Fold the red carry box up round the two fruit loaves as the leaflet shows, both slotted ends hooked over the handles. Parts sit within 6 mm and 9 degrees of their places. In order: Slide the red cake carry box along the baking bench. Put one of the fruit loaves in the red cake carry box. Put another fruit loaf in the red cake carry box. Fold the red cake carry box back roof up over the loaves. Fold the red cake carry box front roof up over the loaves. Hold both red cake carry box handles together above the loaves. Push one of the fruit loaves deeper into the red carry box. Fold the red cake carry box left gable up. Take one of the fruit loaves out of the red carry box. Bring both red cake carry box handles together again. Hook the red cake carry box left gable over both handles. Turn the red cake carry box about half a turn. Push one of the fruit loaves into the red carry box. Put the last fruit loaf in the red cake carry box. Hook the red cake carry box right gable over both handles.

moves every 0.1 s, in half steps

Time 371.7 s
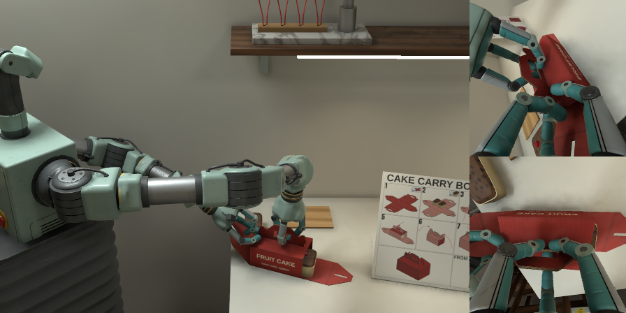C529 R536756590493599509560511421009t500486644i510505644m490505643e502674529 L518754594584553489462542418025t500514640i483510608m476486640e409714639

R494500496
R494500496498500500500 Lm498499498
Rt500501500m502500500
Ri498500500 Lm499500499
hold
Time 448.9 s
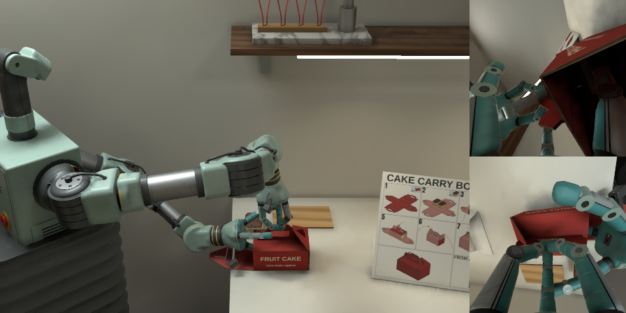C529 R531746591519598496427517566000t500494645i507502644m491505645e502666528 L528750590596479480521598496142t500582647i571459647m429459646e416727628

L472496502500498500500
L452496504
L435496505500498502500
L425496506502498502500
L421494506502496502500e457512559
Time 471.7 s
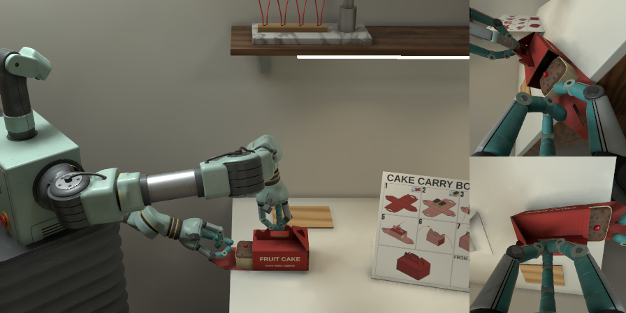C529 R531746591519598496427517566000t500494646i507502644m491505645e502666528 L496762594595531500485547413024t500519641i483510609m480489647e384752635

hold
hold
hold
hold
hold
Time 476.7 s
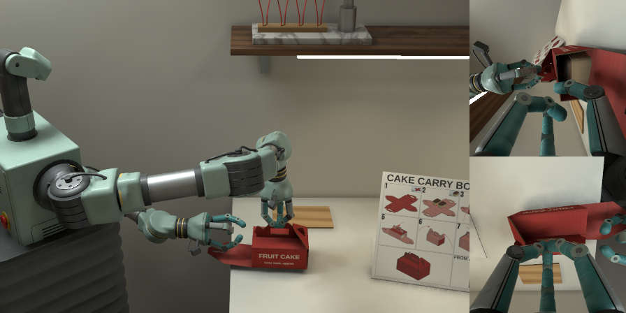C529 R531744591509600497425509566000t500494646i507502644m491505646e502666529 L503751594599497488499595468024t500519641i483510609m481489647e389745643

L492470501556508474500e514472529
L494472502550508478500
L494476502539506483500
L496484500525504488500
L496490500
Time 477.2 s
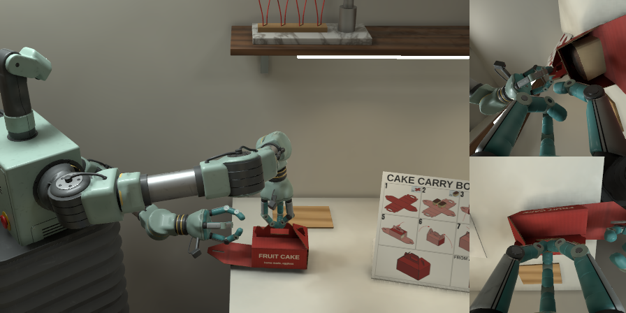C529 R531744591509600497425509566000t500494646i507502644m491505646e502666529 L503747594598488482512599496024t500519641i483510609m481489647e391741648

hold
hold
hold
hold
Lt500531506i532482532m472484500
Lt500542506i570459538m470483501
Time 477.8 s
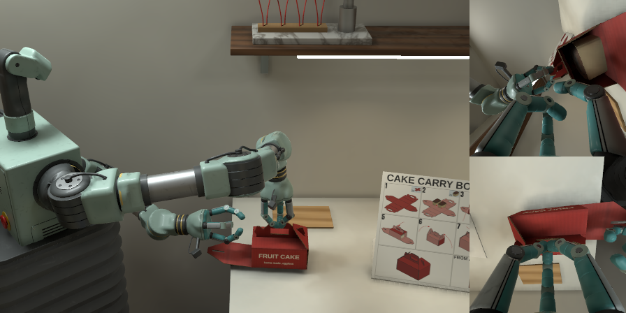C529 R531744591509600497425509566000t500494646i507502644m491505646e502666529 L503746594597487481513599497025t500520641i484509609m480488647e391741648

Lt500538505i572458532m468482501
Lt500536500i562464510m469482498
Lt500522500i531482499m476486498
Li514492498
Lt500507499i507496499m493496499
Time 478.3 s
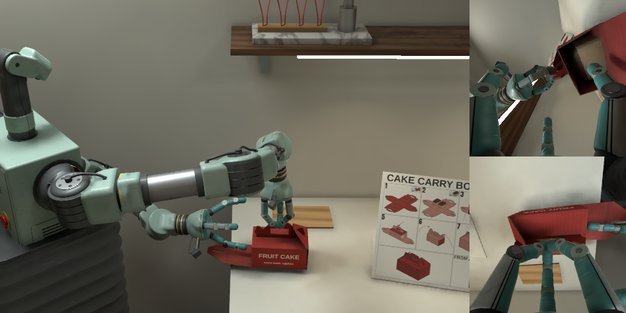C529 R531744591509600497425509566000t500494646i507502644m491505646e502666529 L503746594597487481512599497140t500578647i566461648m431460647e391741648

Rt500514491i484493489 Li505498499
Ri484494489
hold
Ri484493489 L498496506
L498496520
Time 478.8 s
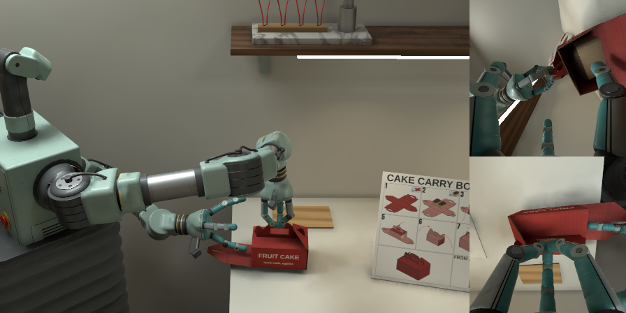C529 R531744591509600497425509566000t500494645i506502644m491505646e502666529 L503746594597487481512599497142t500582647i571459647m429459647e391741648

Rt500515491i484492489 L499498540
L501498564
L502500580
L503500592e487474543
L503500589e491472539
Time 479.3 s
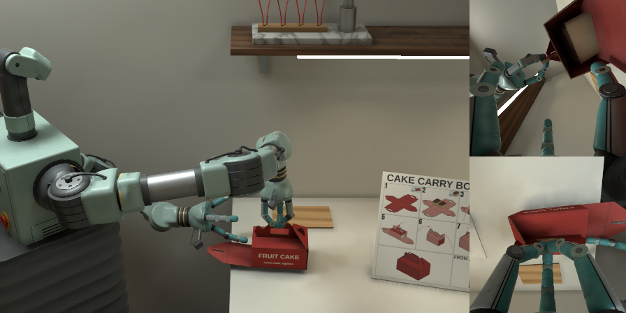C529 R531744591509600497425509566000t500494645i507502644m491505646e502666529 L504747607597487481512599497142t500582647i571459647m429459647e388738654

L502498576
L502500554
L500498532
hold
hold
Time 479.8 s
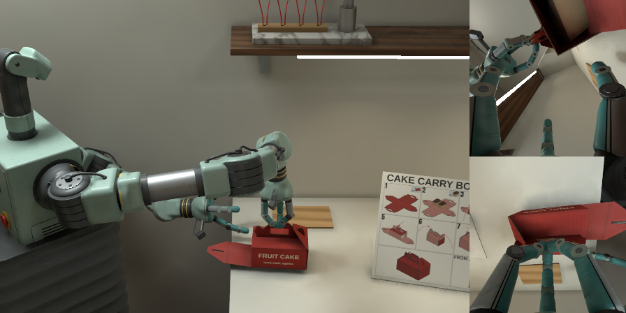C529 R531744591509600497425509566000t500494645i507502644m491505646e502666529 L505748618597487481513599497142t500582647i571459647m429459647e387735659

hold
hold
L495496488
L494494471
L492494449
L489494435
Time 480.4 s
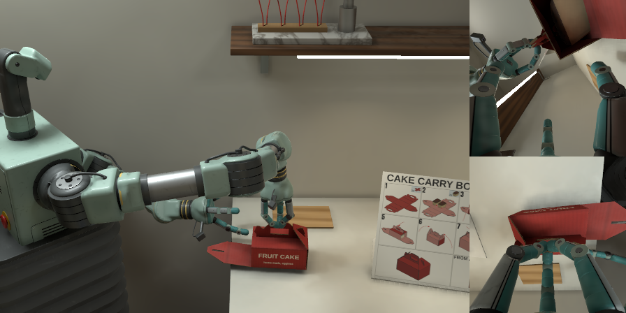C529 R531744591509600497425509566000t500494645i507502644m491505646e502666529 L505747614597487481512599497142t500582647i571459647m429459647e387736657

L488496425
L488494421e517518463
L488496419e519518461
L490494419e521516459
L488496419e519518457
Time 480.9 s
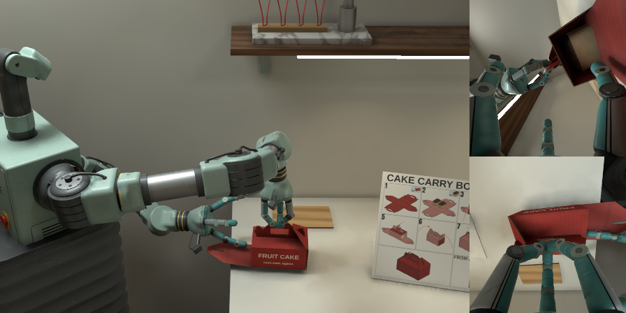C529 R531744591509600497425509566000t500494645i507502644m491505646e502666529 L503747598597487481513599497142t500582647i571459647m429459647e389740650

L490496423
L489496433
L492496447
L492496467
hold
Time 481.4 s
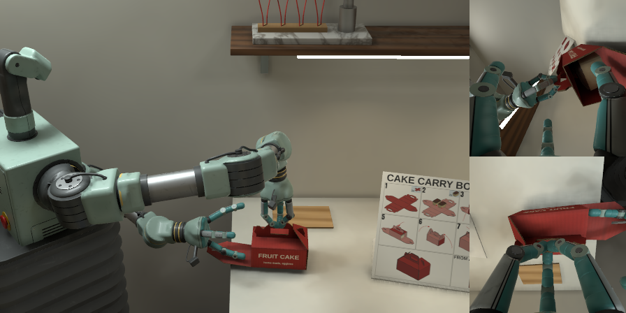C529 R531744591509600497425509566000t500494645i507502644m491505646e502666529 L502747585597487481512599497142t500582647i571459647m429459647e392744642

hold
hold
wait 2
R496498498 L498498504
R498500498 L499502510
R500506498 L502506520
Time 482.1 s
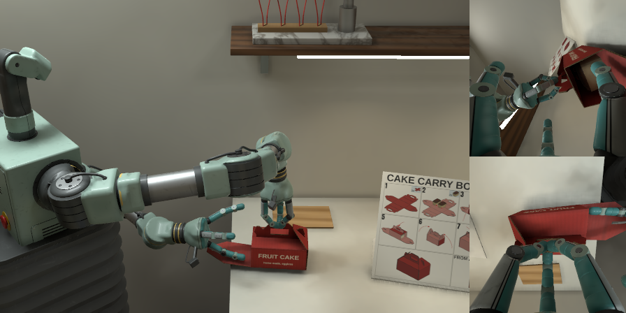C529 R531744591509600497425509566000t500494645i507502644m491505646e502667529 L502748585597487481512599497142t500582647i571459647m429459647e392744642

R502510498502498498500 L504510524500498500500
R500510500 L504510524
R500506500 L502508520
R498500500 L499504512
hold
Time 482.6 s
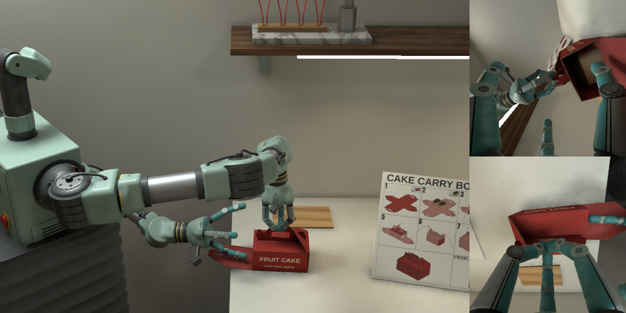C529 R532747591510600498425509565000t500494645i507502644m491505646e502668529 L503750590598487482512599497142t500582647i571459647m429459647e391744643

hold
hold
hold
hold
hold
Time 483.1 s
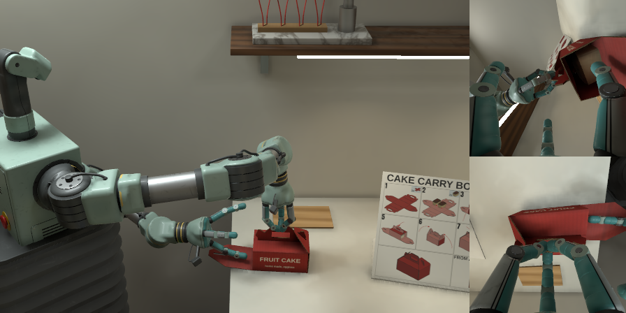C529 R532747591510600498425509565000t500494645i507502644m491505646e502668529 L503750590598487482512599497142t500582647i571459647m429459647e391744643

hold
hold
hold
hold
hold
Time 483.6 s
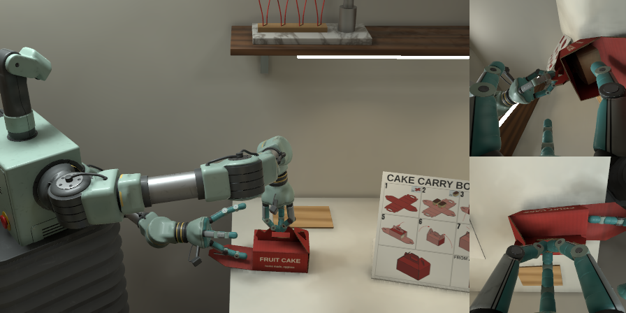C529 R532747591510600498425509565000t500494645i506502644m491505646e502668529 L503750590598487482512599497142t500582647i571459647m429459647e391744643

hold
hold
hold
hold
hold
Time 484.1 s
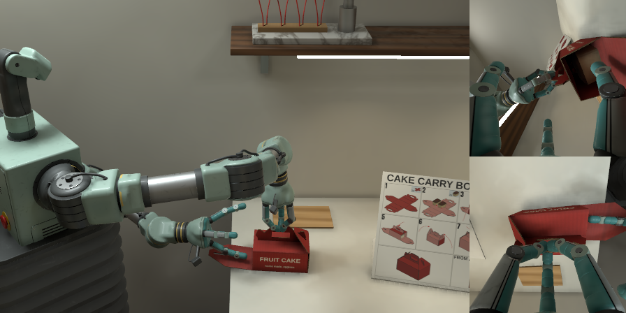C529 R532747591510600498425509565000t500494645i506502644m491505646e502668529 L503750590598487482512599497142t500582647i571459647m429459647e391744643

hold
hold
hold
hold
hold
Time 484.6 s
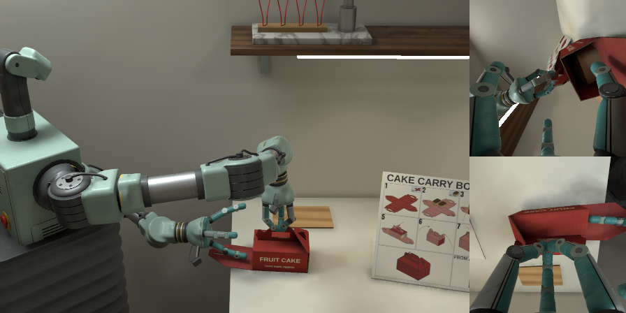C529 R532747591510600498425509565000t500494645i506502644m491505646e502668529 L503750590598487482512599497142t500582647i571459647m429459647e391744643

hold
hold
hold
hold
hold
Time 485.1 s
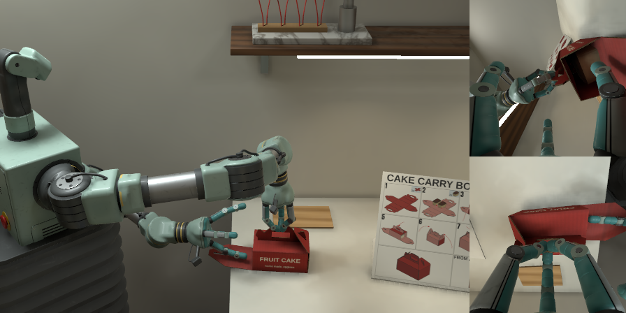C529 R532747591510600498425509565000t500494645i506502644m491505646e502668529 L503750590598487482512599497142t500582647i571459647m429459647e391744643

hold
hold
hold
hold
hold
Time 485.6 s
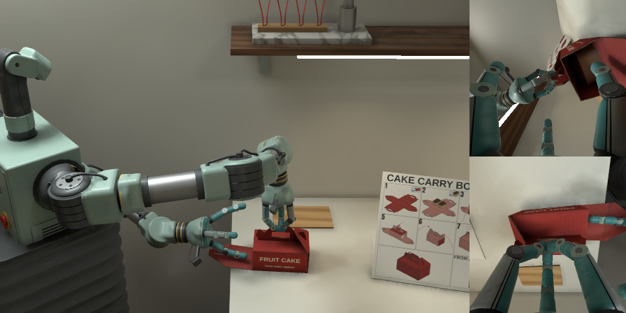C529 R532747591510600498425509565000t500494645i506502644m491505646e502668529 L503750590598487482512599497142t500582647i571459647m429459647e391744643

hold
hold
hold
R494494500500500498500
R492492499500500494500
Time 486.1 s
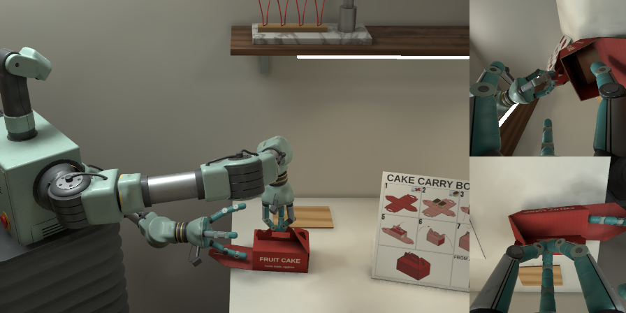C529 R532747591510599498425509565000t500494645i506502644m491505646e502668528 L503750590598487482512599497142t500582647i571459647m429459647e391744643

R490490499501500490500
R488490501499500488500
R488490501499500488500
R488490501
R492492499500500494500
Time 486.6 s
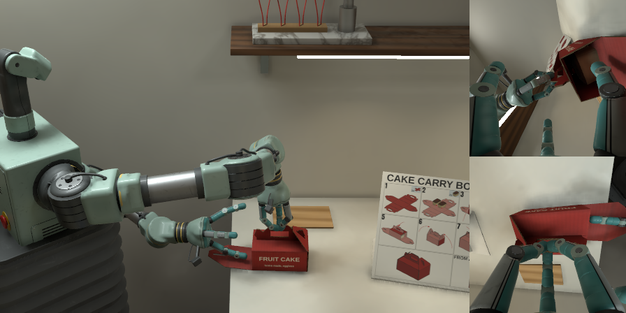C529 R531746591517599497426514565000t500494645i506502644m491505646e502667528 L503750590598487482512599497142t500582647i571459647m429459647e391744643

hold
R496494500
hold
hold
R498494500500500502500
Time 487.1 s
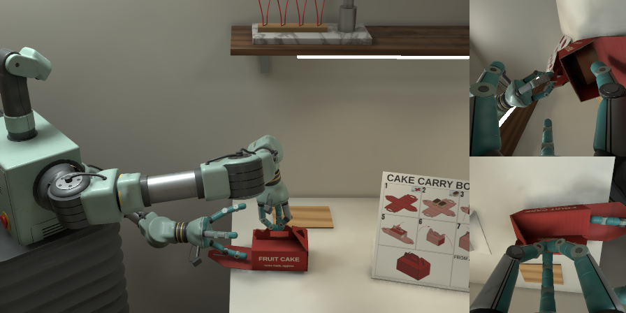C529 R531746591518598498426515565000t500494645i506502644m491505646e502667527 L503750590598487482512599497142t500582647i571459647m429459647e391744643

R500496500500500504500
R502498498499500508500
R504500500501500510500
R504500498501500510500
R502500500501500508500
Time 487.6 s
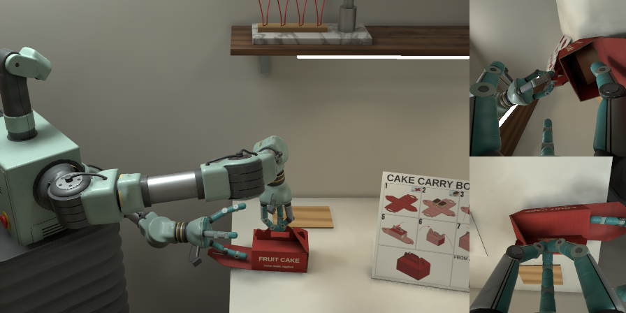C529 R532746591512599498425511565000t500494645i506502644m491505646e502668528 L503750590598487482512599497142t500582647i571459647m429459647e391744643

hold
R498496500
hold
hold
Rt500511493i487494492m515490490
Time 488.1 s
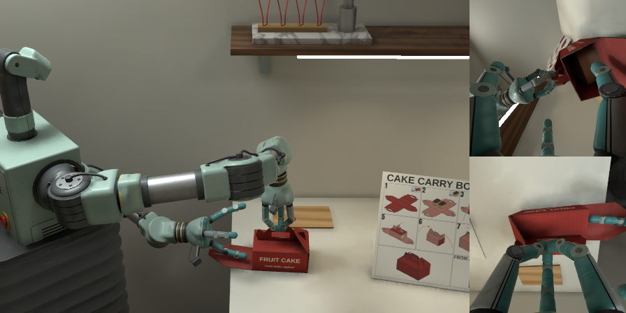C529 R532747591510599498425509565000t500494645i506502644m491505646e502668528 L503750590598487482512599497142t500582647i571459647m429459647e391744643

R498498500500500502500t500504498i496498498m505497497
Rt500499500i501500500m499500500
R496498500t500498500i502501500m498501500
Rt500497500i502502500m498501500
Rt500496500i503502500m497502500
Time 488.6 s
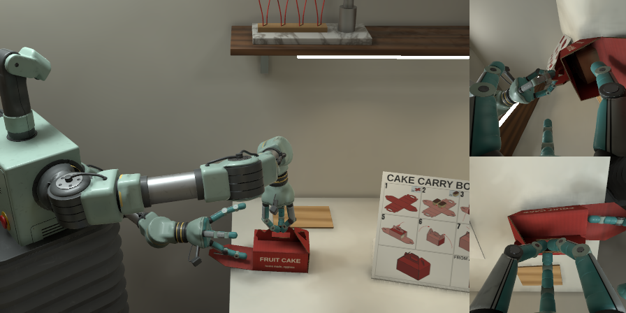C529 R532747591509600498425508565005t500491646i509503644m488506646e502669528 L503750590598487482512599497142t500582647i571459647m429459647e391744643

Rt500487500i510507501m490506500
Ri510508502m491505500
Rm495503501
hold
Rt500499501
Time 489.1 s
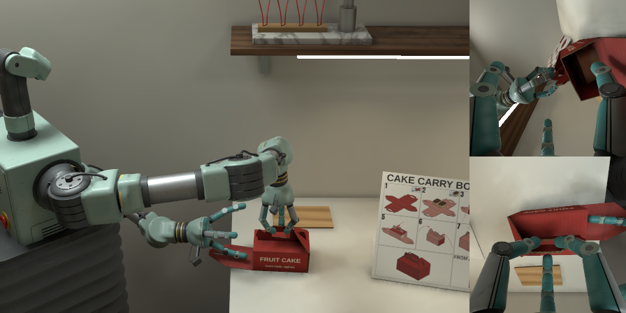C529 R532747591509600498425508565028t500478646i519511646m480511647e502669528 L503750590598487482512599497142t500582647i571459647m429459647e391744643

hold
hold
hold
hold
hold
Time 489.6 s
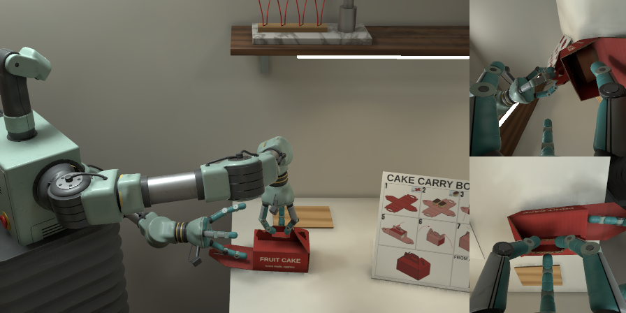C529 R532747591509600498425508565029t500477647i519511646m480511647e502669528 L503750590598487482512599497142t500582647i571459647m429459647e391744643

hold
hold
hold
hold
hold
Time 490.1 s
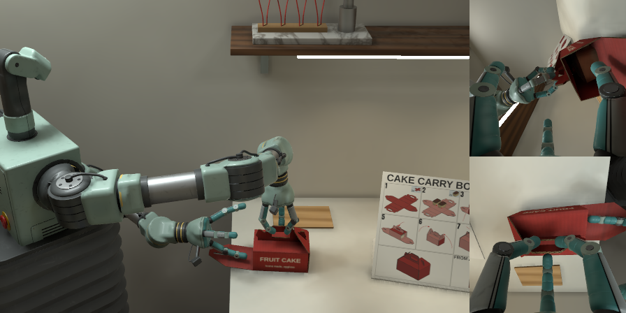C529 R532747591509600498425508565029t500477647i519511646m480511647e502669528 L503750590598487482512599497142t500582647i571459647m429459647e391744643

hold
hold
hold
hold
hold
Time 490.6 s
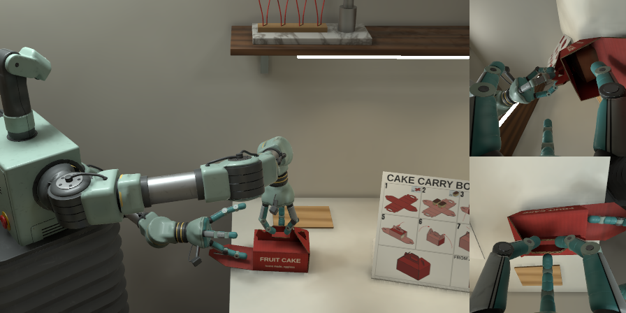C529 R532747591509600498425508565029t500477647i519511646m480511647e502669528 L503750590598487482512599497142t500582647i571459647m429459647e391744643

hold
hold
hold
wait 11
R498496500500496502500 L498498504
R500498500500492504500 L499500510500502500500
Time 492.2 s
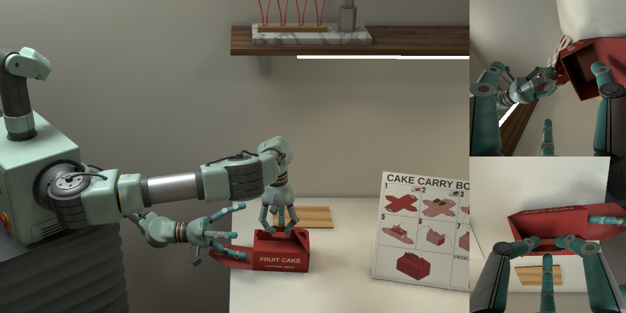C529 R532747591509600498425508565029t500477647i519511646m480511647e502669528 L503750590598487482512599497142t500582647i571459647m429459647e391744643

R500500500501488508500 L501504518502504500500
R502502500503486512500 L502506522502506500500
R502500500503486512500 L502508524
R500500500501488510500 L502510520500504500500
R498498500502492506500 L501512514e506490506
